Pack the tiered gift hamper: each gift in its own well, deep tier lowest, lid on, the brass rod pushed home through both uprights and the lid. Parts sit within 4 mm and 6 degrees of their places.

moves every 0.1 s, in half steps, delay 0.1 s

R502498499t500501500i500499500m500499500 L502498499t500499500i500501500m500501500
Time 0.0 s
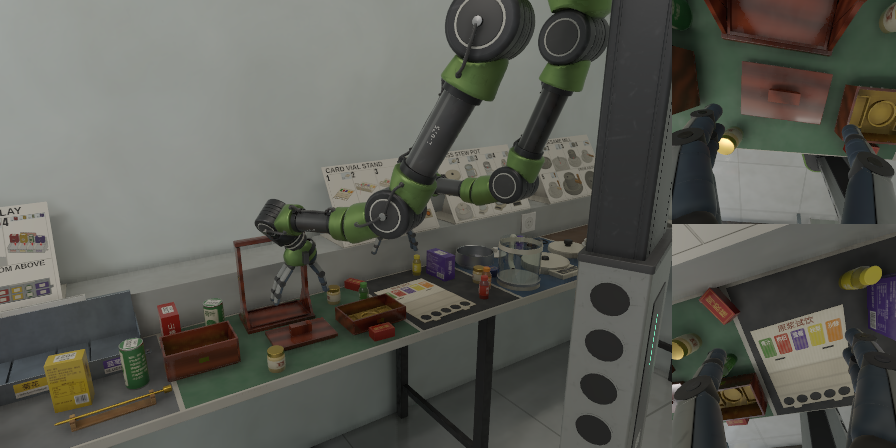C516 R545627624495600503595504531126t500425646i512574647m488574647e619562561 L471627540494600507589502546126t500575645i512426647m488426647e529557480

R504486502505502504500t500509500i500491500m500491500 L499486491503500505500t500491500i500509500m500509500
R508466504511504509500t500512500i500488500m500488500 L495468479509500513500t500488500i500512500m500512500
R516436513520506518500t500511500i500489500m500489500 L489442456517498527500t500489500i500511500m500511500
R524408520528508526500t500510499i500490499m500490499 L483420431523498540500t500489500i500511500m500511500
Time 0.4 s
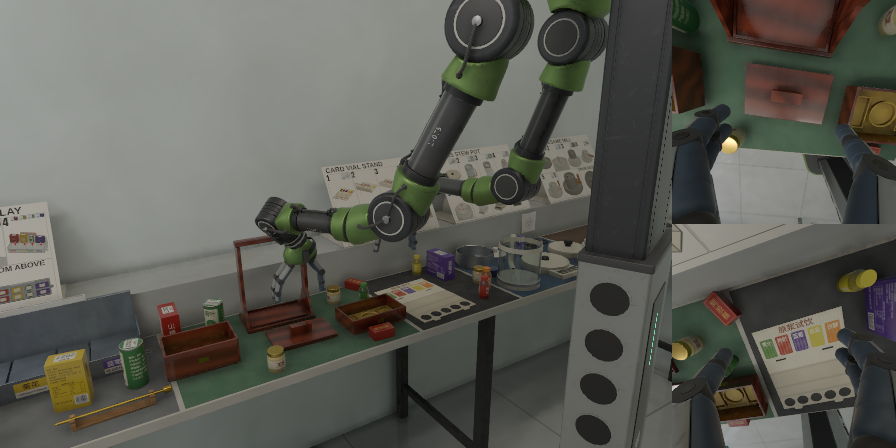C516 R545623625491599507595507530109t500436646i512562647m488562647e622563559 L469623538489599511589505546109t500564646i512438647m488438647e533559477

R531388527536510531500t500511500i500489500m500489500 L478404413529496548500t500489500i500511500m500511500
R535378532540512533500t500511500i500489500m500489500 L475396402532496553500t500489500i500511500m500511500
R537374538541514534500t500512500i500488500m500488500 L470396399534496555500t500489500i500511500m500511500
R535372539543514536500t500511500i500489500m500489500 L467398398532496556500t500489500i500511500m500511500
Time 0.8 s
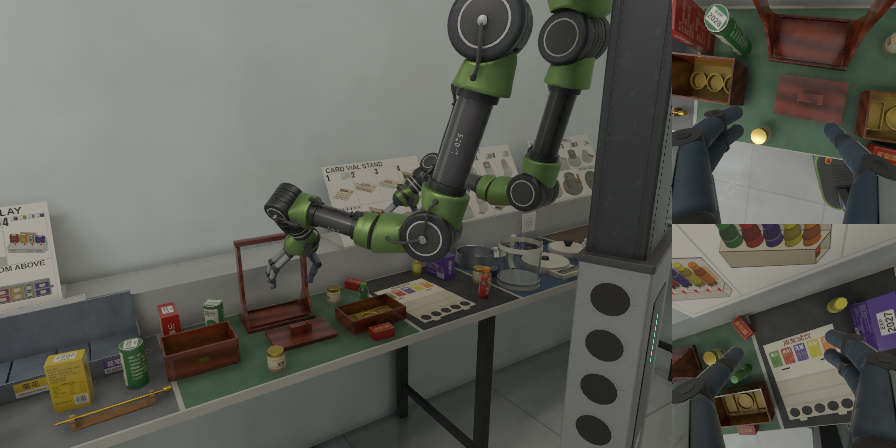C516 R550605630475593527595518527083t500449646i512549647m488549647e630566550 L465608524463589525584521550084t500551646i512450647m488450647e548566464

R536374541543514536500t500511500i500489500m500489500 L470408409529496551500t500489500i500511500m500511500
R536374541543514536500t500502500i500499500m500499500 L476424424524498542500t500489500i500511500m500511500
R537374542537512532500t500509499i500493499m500493499 L485448447516498530500t500495500i500504500m500504500
R538372544530510525500t500504500i500496500m500496500 L493470469t500485497i500512498m500512498
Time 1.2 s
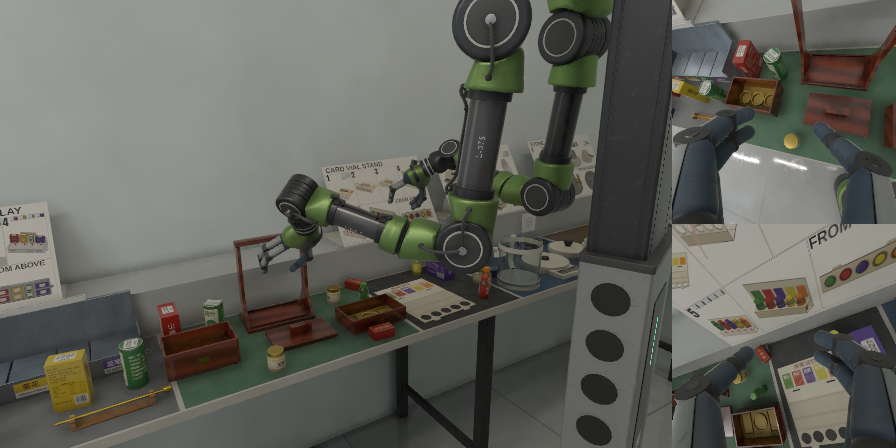C516 R554585638460578548592531525066t500458646i512541647m488541647e636567543 L461595512442574536577533555060t500539646i512462647m488462647e560568457

R537372545519506516500t500505500i500495500m500495500 Lt500495499i500504499m500504499
R535376546t500507499i500494500m500494500 Lt500485497i500513498m500513498
R532390541505502504500t500519496i500486498m500486498 Lt500505501i500497501m500497501
R526410533t500506499i500495499m500495499
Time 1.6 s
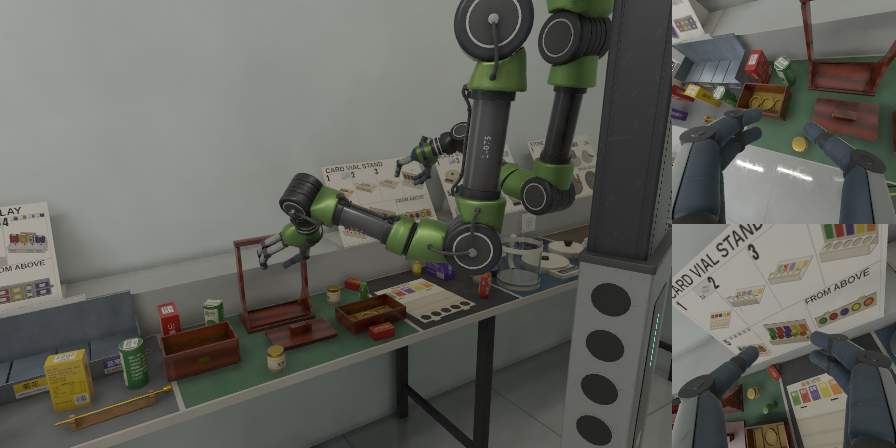C516 R559565645456571555590536526046t500469644i512533646m488533646e634567548 L460594510440571537575535555040t500528644i512471646m488471646e561568456

R519438521t500494501i500503500m500503500
R512462511t500489502i500507501m500507501
hold
hold
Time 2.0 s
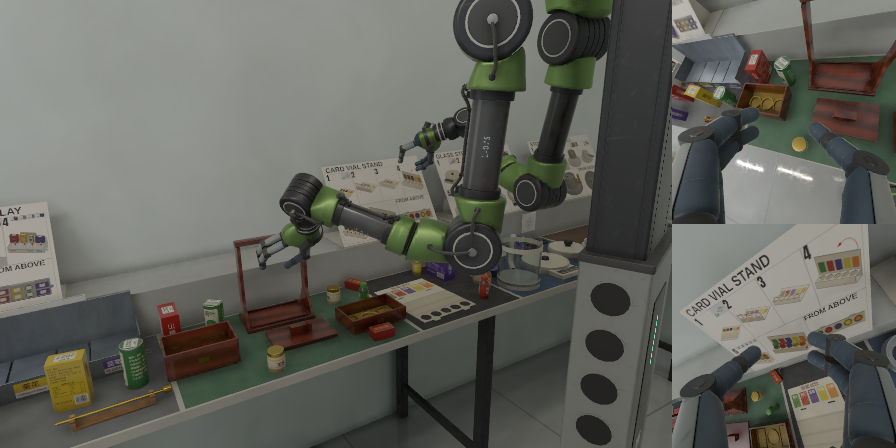C516 R562558648456571556590536526053t500464645i512535646m488535646e633566552 L460594510440571536575536555054t500536645i512465647m488465647e561568456

hold
hold
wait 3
R502498496
hold
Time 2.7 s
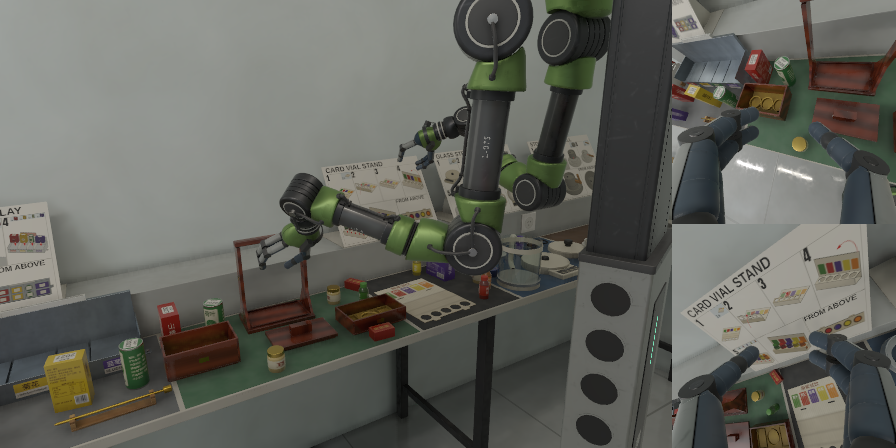C516 R562557648456571556590535526054t500464645i512535646m488535646e633566552 L460594510440571536575536555054t500536645i512465647m488465647e561568456

R502498496
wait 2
B500499499
B500495493
L503498498 B499488482
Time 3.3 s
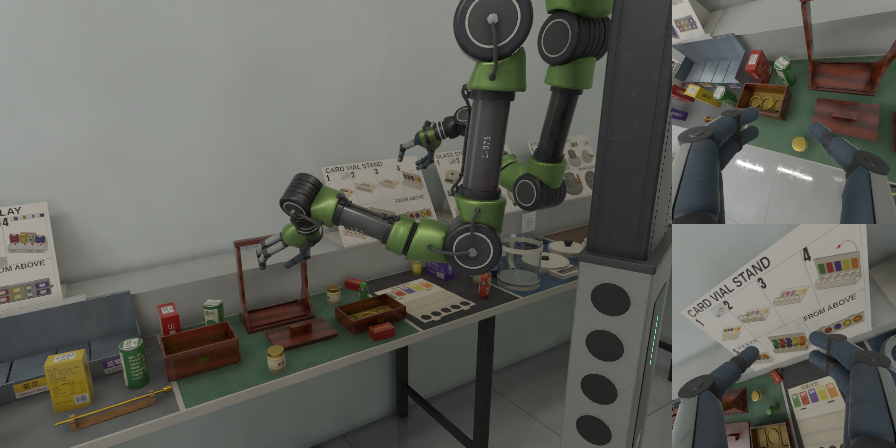C516 R562557648456571556590535525054t500464645i512535646m488535646e634566553 L460594511440571537575535555054t500536645i512465647m488465647e562568457

B498479469
B497471457
B497465447
B496459438
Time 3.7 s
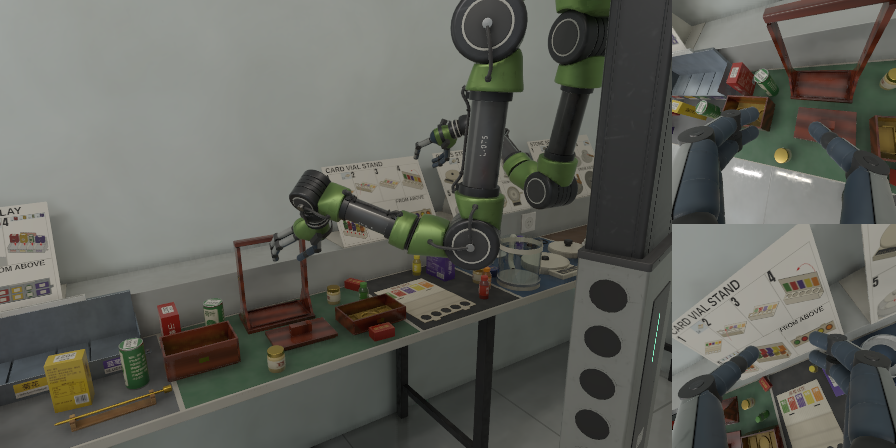C516 R587557659463571560592535516054t500464645i512535646m488535646e651566558 L471594533444571543581535547054t500536645i512465647m488465647e568568472

B495454431
B494451427
B494450424
B494450424
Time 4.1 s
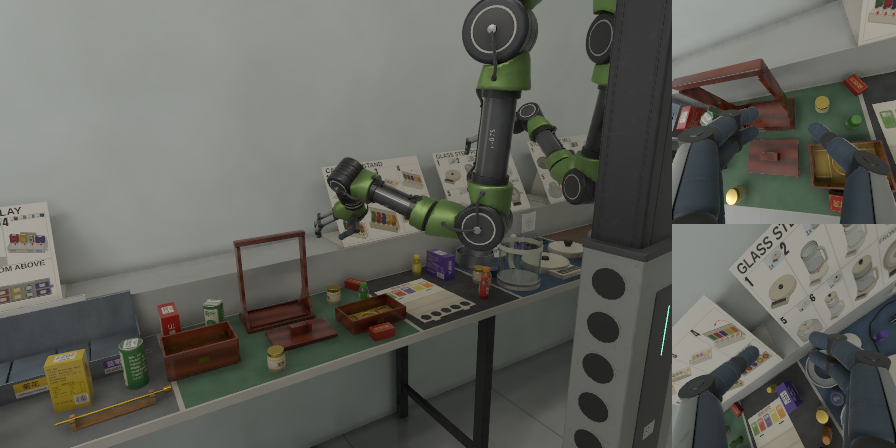C516 R641558675476571567593535496054t500464645i512535646m488535646e683566562 L502594576454571553589535529054t500536645i512465647m488465647e583568496

B494451425
L500498497 B494454429
B495458435
B496462443
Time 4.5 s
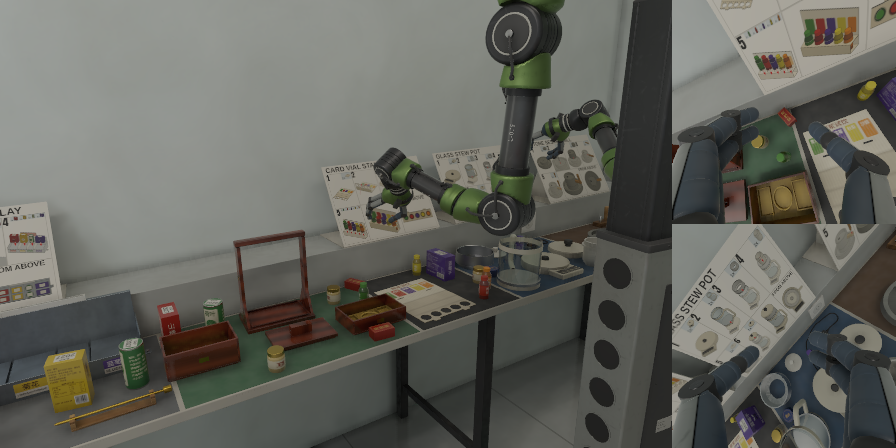C516 R700558678491571570590536476054t500464645i512535646m488535646e714566559 L542593612467571562593536509054t500536645i512465647m488465647e603568516

B497468453
B498476464
B499484475
B499492488
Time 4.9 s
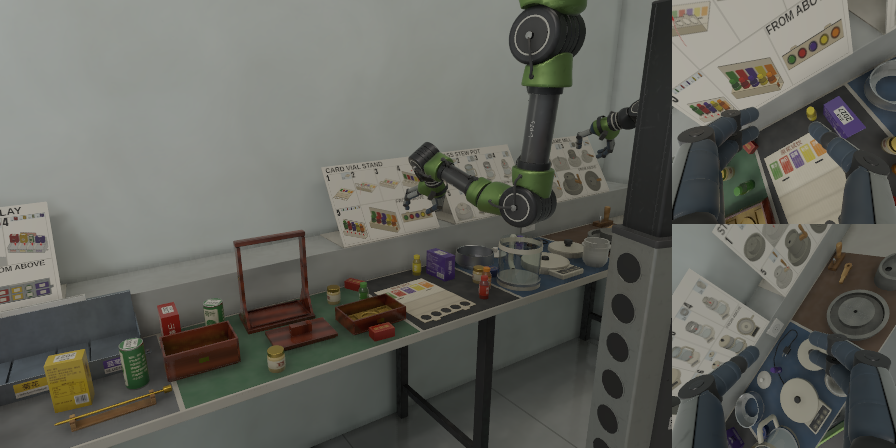C516 R735558674500571571586536464054t500464645i512535646m488535646e731566554 L570593629475571566593536497054t500536645i512465647m488465647e615568525

hold
hold
hold
hold
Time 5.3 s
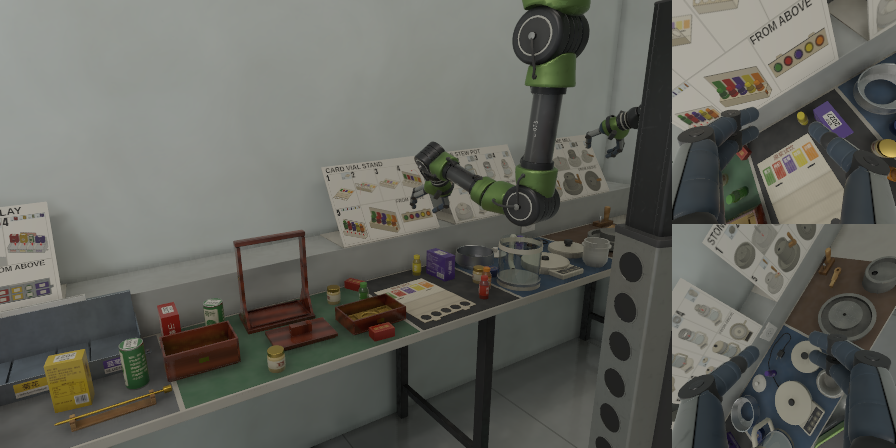C516 R736557673501571571586535463054t500464645i512535646m488535646e731566554 L571594630476571566593535495054t500536645i512465647m488465647e615568525

hold
hold
R503504498 L502504499
R498516497e501516502 L499516498e498518501
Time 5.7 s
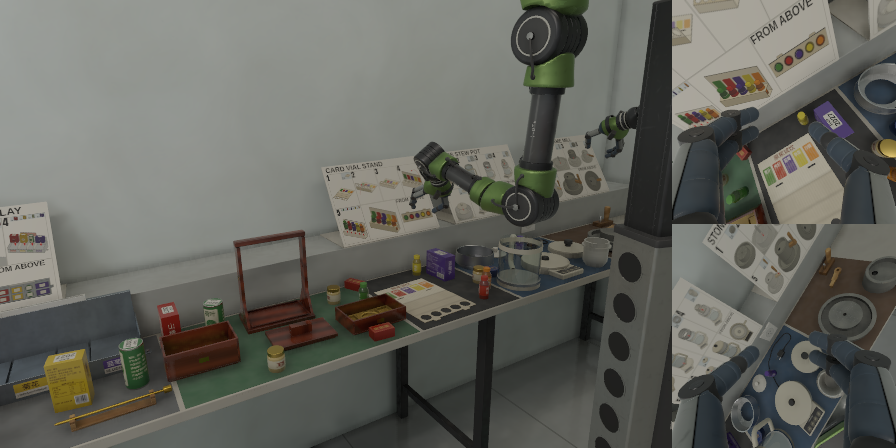C516 R737557673501571571586536463054t500464645i512535646m488535646e731566554 L571594631476571566593536495054t500536645i512465647m488465647e616568525

R498532497e501534502 L498534497e498536501
R498550497e500550500 L498552497e500550500
R499564498e499556496 L500564497e502556499
R502564499e498558497 L502564499e500556500
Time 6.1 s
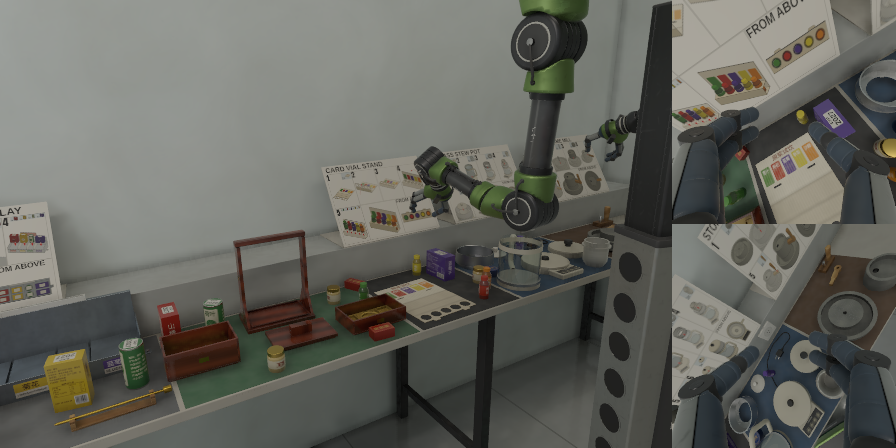C516 R736563673501571571586535463054t500464645i512535646m488535646e731572554 L571599630476571566593536495054t500536645i512465647m488465647e616574525

R500564497e499558498 L502562499e500556500
R500558497e500558500 L500556497e500558500
R500556497e500558500 L500556497e498558501
R500554497e501558502 L499556498e498558501
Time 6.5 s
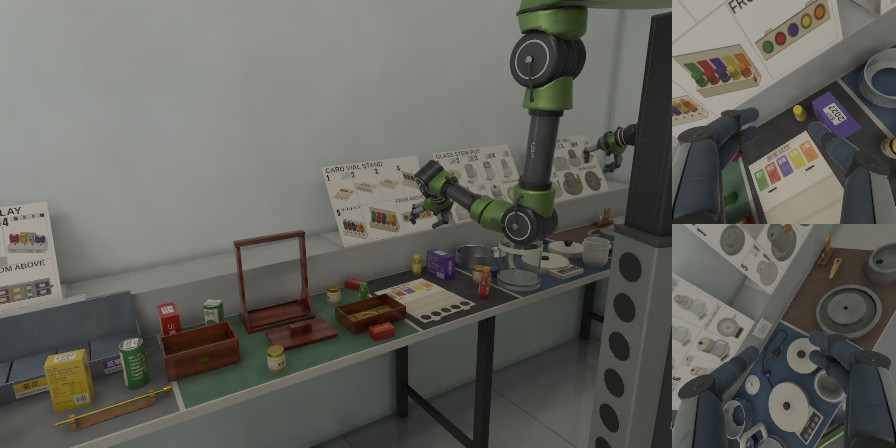C516 R737573673501571571586536463054t500464645i512535646m488535646e731582553 L571609630476571566593536495054t500536645i512465647m488465647e616583524

R500556497e501558502 L499556498e498558501
R500554497e501558502 L499554498e498558501
R500546497e502556506 L500546497e498558504
R500532497e503544508 L500530497e498546504
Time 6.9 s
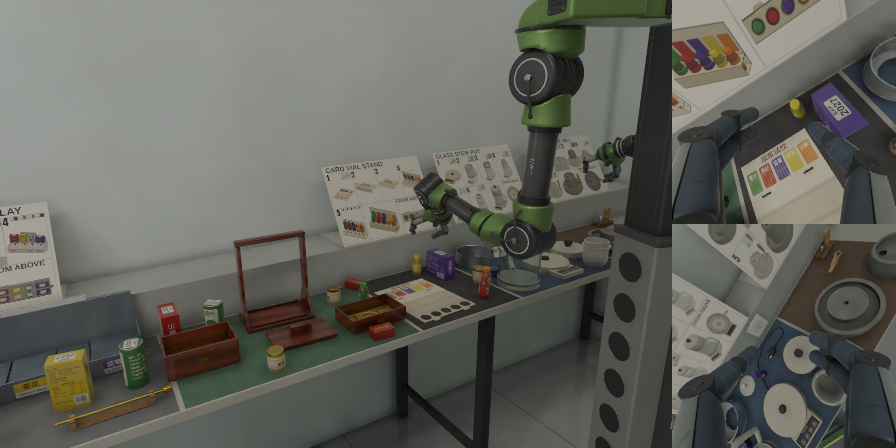C516 R737582673501571571586536463054t500464645i512535646m488535646e731591553 L571618630476571566593536495054t500536645i512465647m488465647e616592524

hold
hold
R499500498
hold
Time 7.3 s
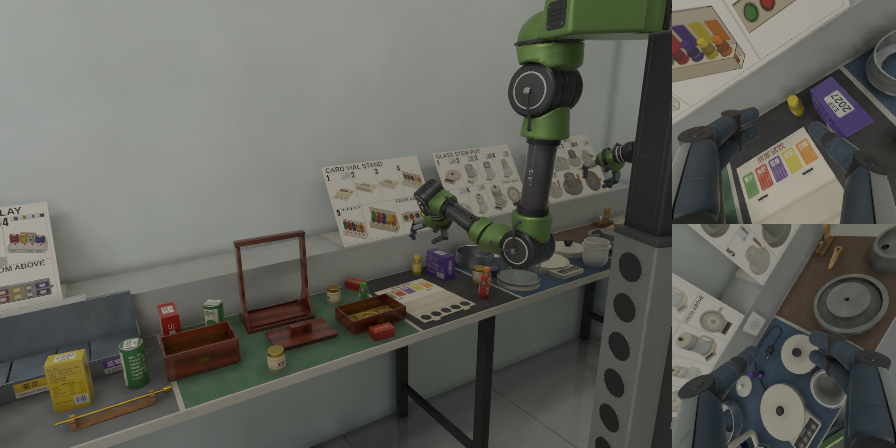C516 R737585673501571571586535463054t500464645i512535646m488535646e731594554 L571621630476571566593536495054t500536645i512465647m488465647e615595525

hold
L498502497501500502500t500501500
L480500489502506510500t500509500i500491500m500491500
L458500478505512521500t500510500i500490500m500490500
L432496472508522539500
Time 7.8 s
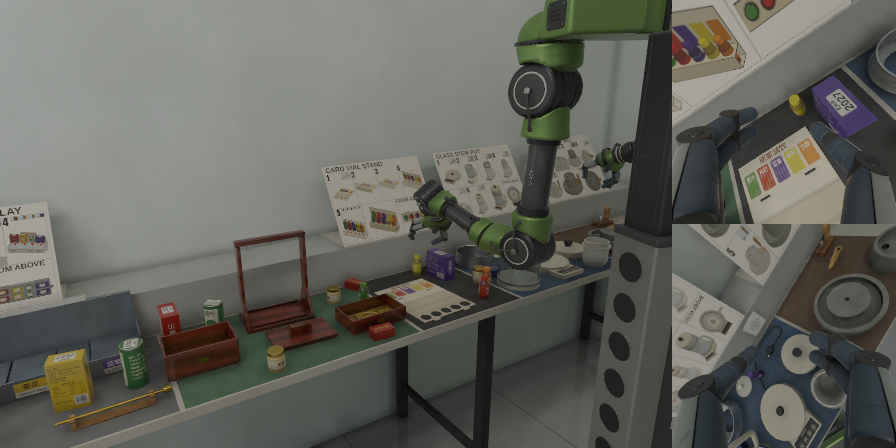C516 R736585673501571571586536463054t500464645i512535646m488535646e731594554 L569621629475569568592540493067t500543645i512459647m488459647e616595524

L412492472509532555500
L406490474507542566500
L408490474502548572500
L418492470496552571500
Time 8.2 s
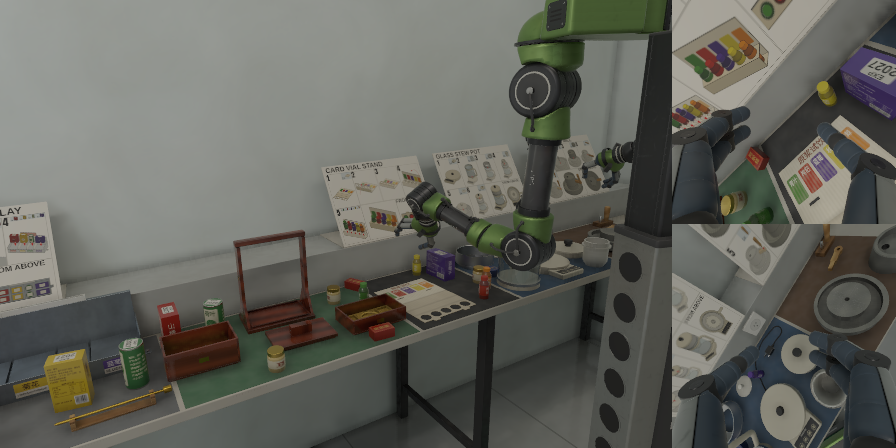C516 R736585673501571571586536463054t500464645i512535646m488535646e731594554 L555620625469557576572566479074t500546645i512455647m488455647e615595524

L425496467491554570500
L435502460486556566500
L442508455480558565500
L447514449475560562500
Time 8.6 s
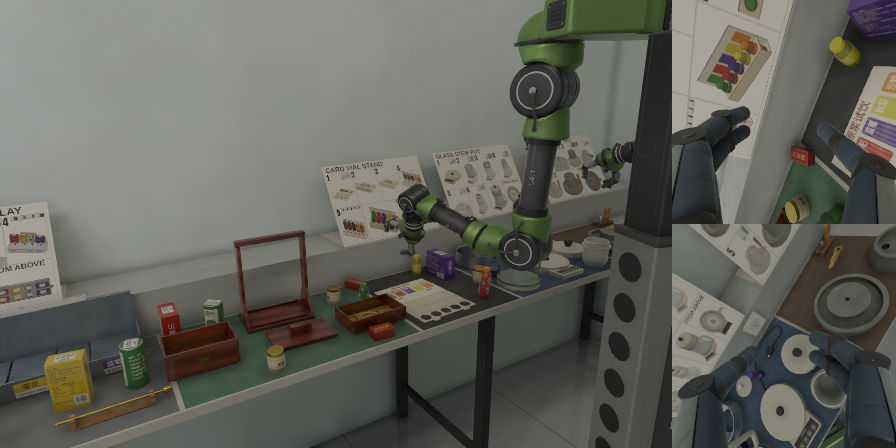C516 R736585673501571571586535463054t500464645i512535646m488535646e731594554 L544620620473552581533584457074t500546645i512455647m488455647e614595524

L451518444470560558500
L454524435464562553500
L458528427459562549500
L462532419455562544500
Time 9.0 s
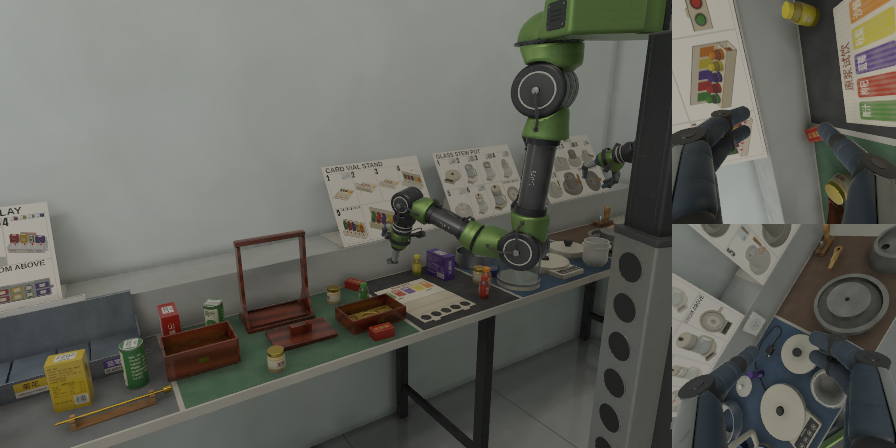C516 R736585673501571571586535463054t500464645i512535646m488535646e731594554 L537623610484560578491578438074t500546645i512455647m488455647e613595525

L465536409450562540500
L468538403447562535500
L469540394443562530500
L471538386440560525500
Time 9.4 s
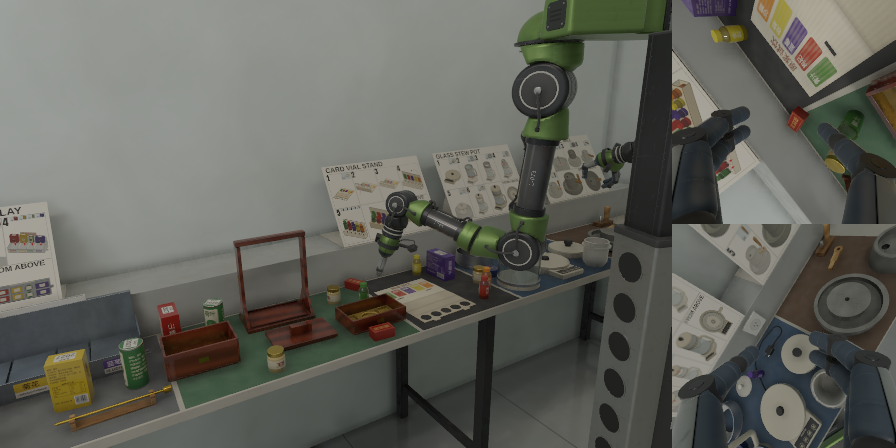C516 R736585673501571571586535463054t500464645i512535646m488535646e731594554 L532630595495578562454554429074t500546645i512455647m488455647e612595525

L472536378438560519500
L472532370434558515500
L474530366432558511500
L476526362431556507500
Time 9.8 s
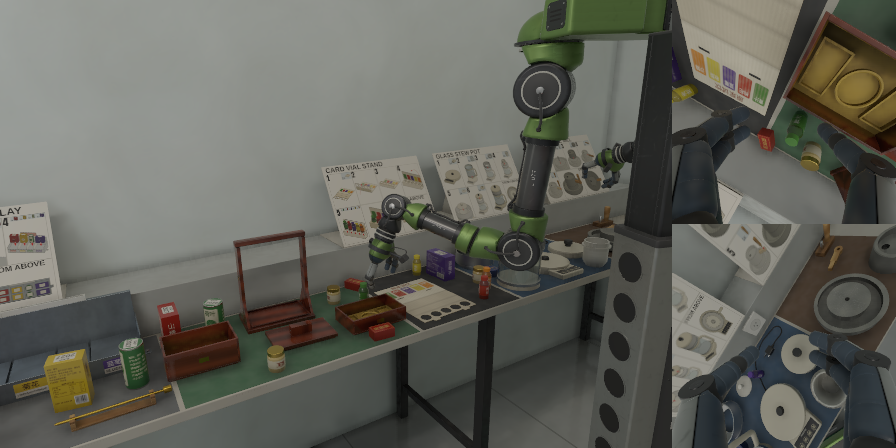C516 R736585673501571571586535463054t500464645i512535646m488535646e731594554 L528636575503595533428525435074t500546645i512455647m488455647e612595525

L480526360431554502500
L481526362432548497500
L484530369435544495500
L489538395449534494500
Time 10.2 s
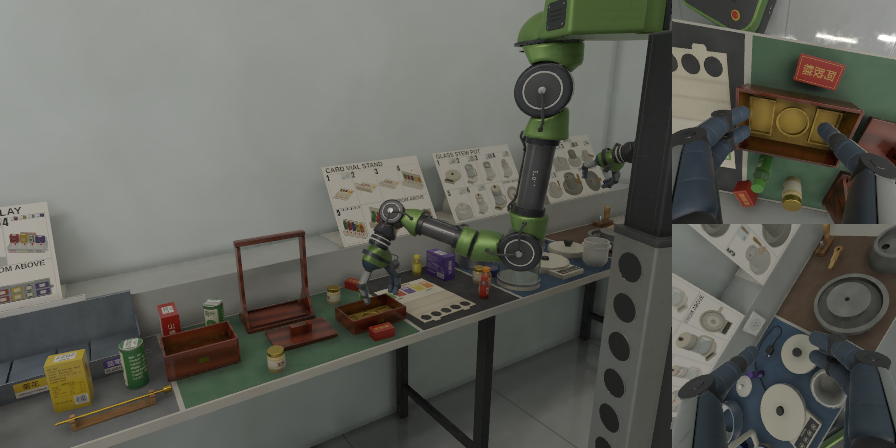C516 R736585673501571571586535463054t500464645i512535646m488535646e731594554 L525640553508600495412505452074t500546645i512455647m488455647e612595524

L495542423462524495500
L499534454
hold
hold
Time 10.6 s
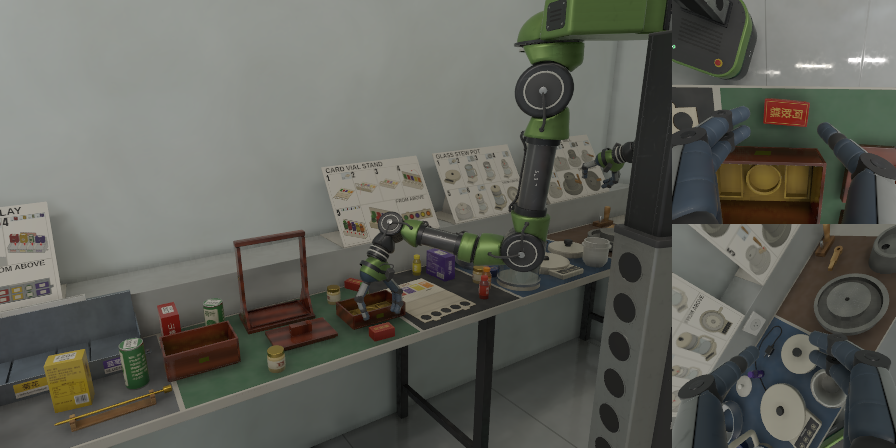C516 R736585673501571571586535463054t500464645i512535646m488535646e731594554 L525646543510597478408500461074t500546645i512455647m488455647e613595524

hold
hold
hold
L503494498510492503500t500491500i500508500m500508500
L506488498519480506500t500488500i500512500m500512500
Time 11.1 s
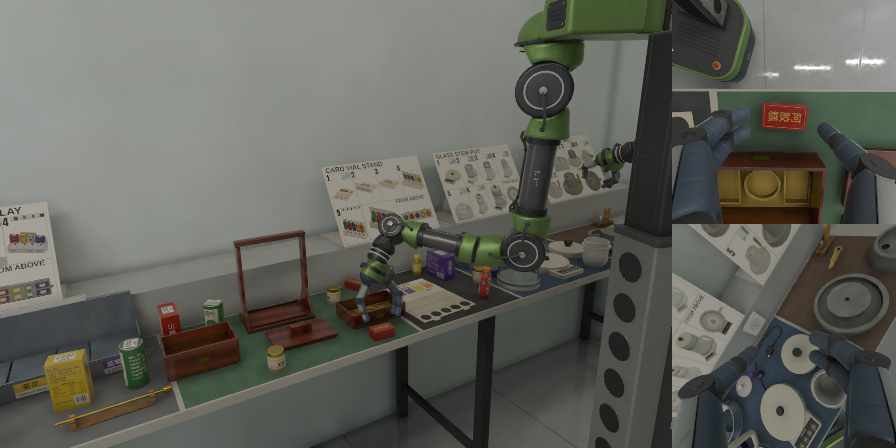C516 R736585673501571571586535463054t500464645i512535646m488535646e731594554 L525646542509597479408500461072t500545645i512456647m488456647e614595523

L506488508534464510500t500488500i500512500m500512500
L502490520545450515500t500496500i500503500m500503500
L496494532553440516500t500486497i500511498m500511498
L490492539556434517500t500496499i500504499m500504499
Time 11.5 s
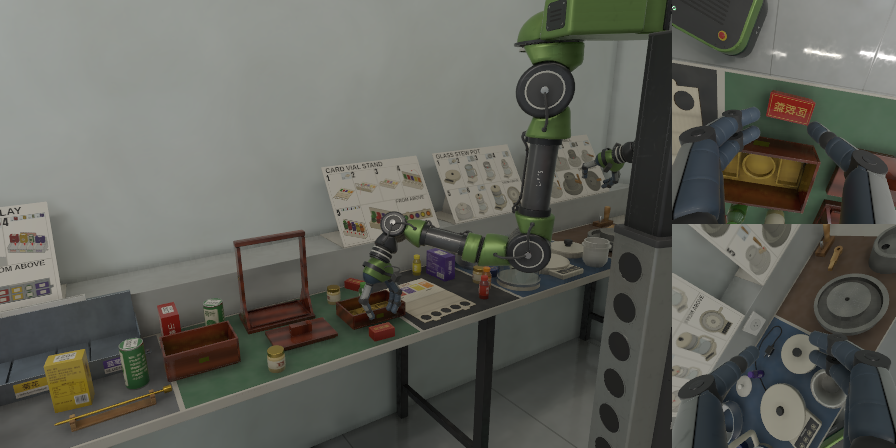C516 R736585673501571571586535463054t500464645i512535646m488535646e731594554 L525645546504600501419504441049t500533645i512467647m488467647e616596522

L484490540558432516500t500486497i500512498m500512498
L480486538556432514500t500505502i500498501m500498501
L477482536555430512500
L471480532555428512500t500508502
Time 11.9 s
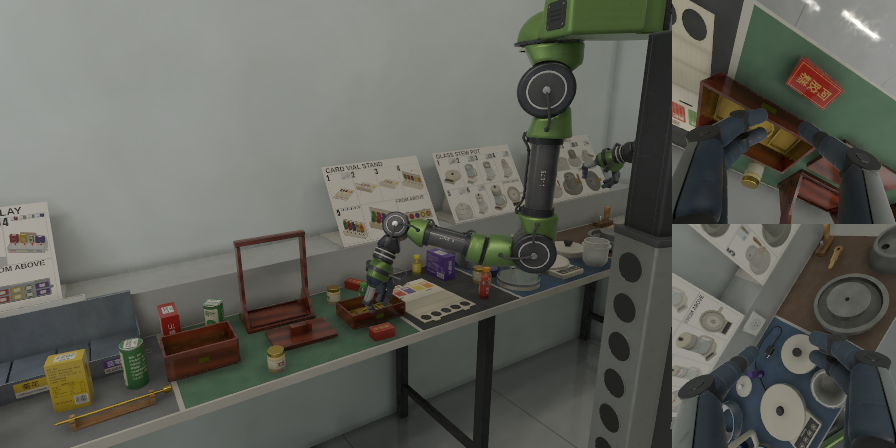C516 R736585673501571571586535463054t500464645i512535646m488535646e731594554 L522643553489595530445520419041t500529645i512471646m488471646e618596521

L468476527554428511500
L466476521553426509500
L466474514553426506500i500499500m500499500
L464472508552426505500
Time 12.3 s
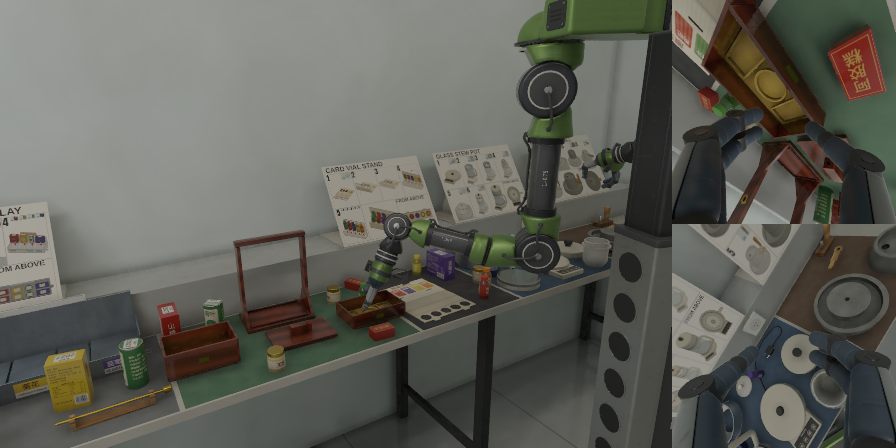C516 R736585673501571571586535463054t500464645i512535646m488535646e731594554 L516639557468582547478542412046t500532646i512469647m488469647e620595521

L464472501551424503500
L464472494550424501500
L466474487549424500500
L467476481548422498500
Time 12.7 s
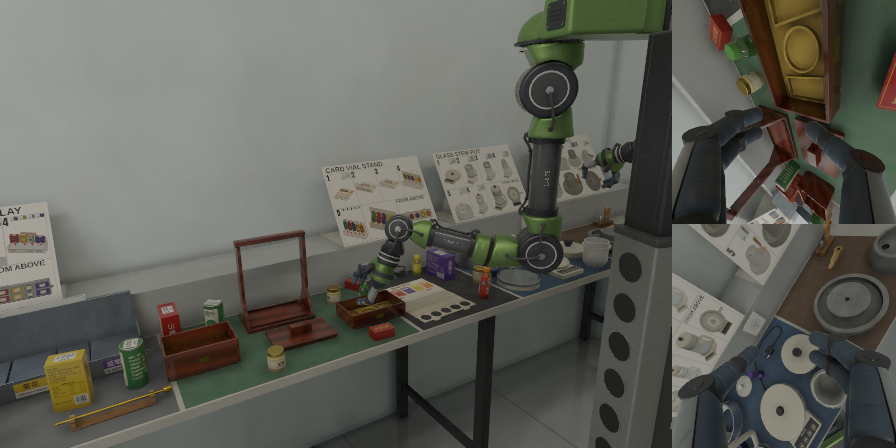C516 R736585673501571571586535463054t500464645i512535646m488535646e731594554 L510634557446567550511565425047t500532646i512469647m488469647e621595521

L470478475547422497500
L472482471545422495500
L477486465546422492500
L482488461545422490500
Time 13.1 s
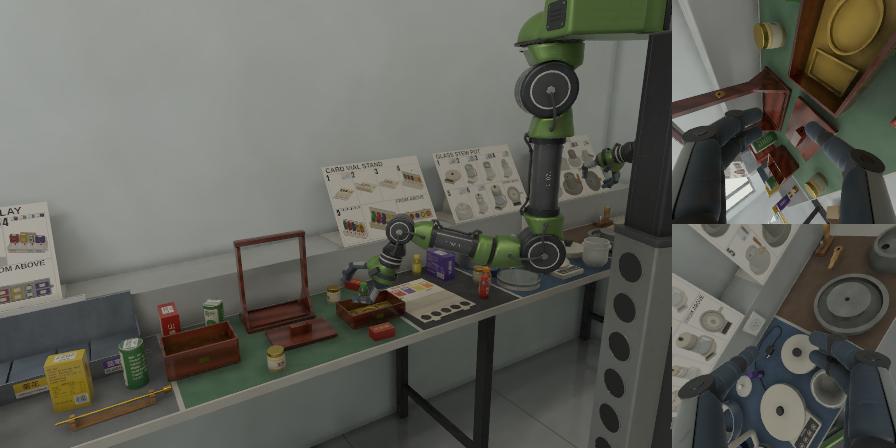C516 R736585673501571571586535463054t500464645i512535646m488535646e731594554 L505631553427557538539580454047t500532646i512469647m488469647e622595520

L487492458544422489500
L490496455544422486500
L497502453543422484500
L502506454543422484500
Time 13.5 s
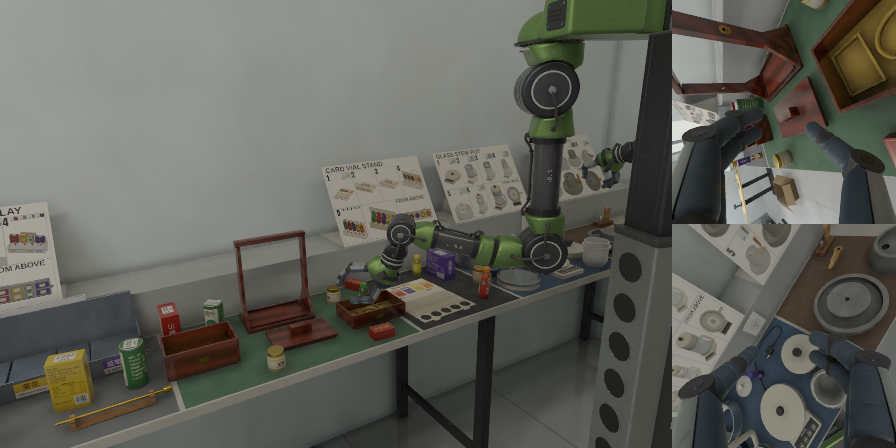C516 R736585673501571571586535463054t500464645i512535646m488535646e731594554 L503630546419555518555583495047t500532646i512469647m488469647e623595521

L510510456542422483500
L516514457542422480500
L522516458540422477500
L528520460540422474500
